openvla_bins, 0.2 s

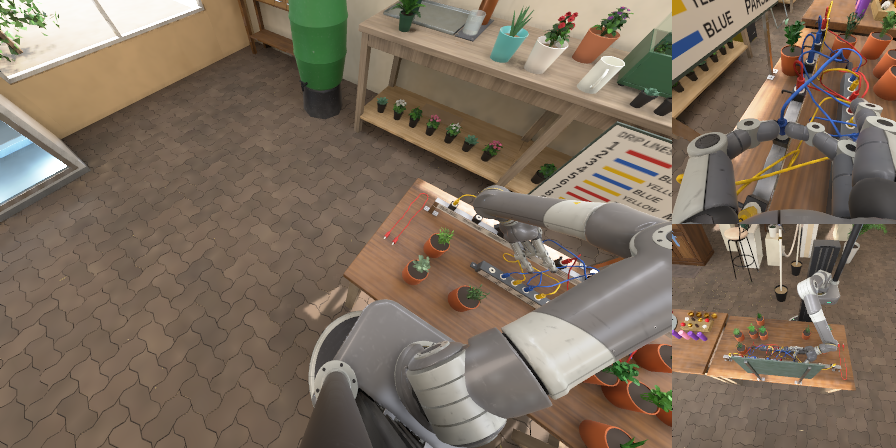R 709 68 784, 81 49 32, -34 84 -42, 6, tips 0 -18 159, 30 95 177, 0 11 161, -30 94 176. Base. Head 35 61. Camera 859, 0 -49 -87

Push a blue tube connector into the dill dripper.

128 130 132 128 128 128 0 128 129 128 128 128 128 128 127 127 128 128 128 128 128 128 128 128
